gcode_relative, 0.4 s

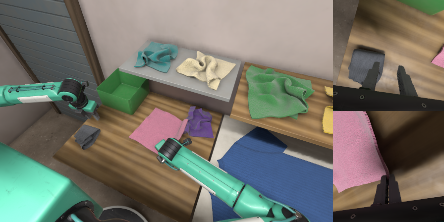R 468 -156 47, 30 27 -91, -38 -85 -37, 3. L 474 230 134, 17 0 -99, 17 -98 3, 35. Base. Camera 119 -328 808, 60 27 -75, 41 -91 -1

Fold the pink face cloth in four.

T1 G91 G1 X-20.1 Y-20.6 Z-0.2 A3.9 B2.9 C-2.0 S2.2
